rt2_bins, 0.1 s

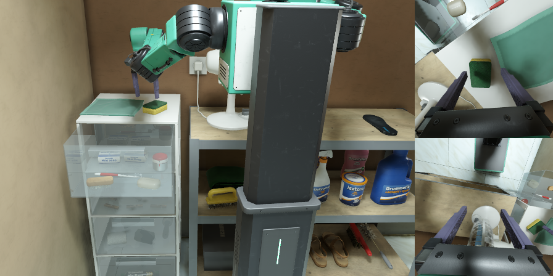R 388 -49 1125, 0 0 -100, 0 100 0, 80. L 555 340 957, 4 -8 -100, 51 86 -5, 80. Camera -829 289 1350, 91 -13 -39, -13 -99 3

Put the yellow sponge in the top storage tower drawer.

0 128 128 128 128 128 128 0 131 122 130 130 127 122 0
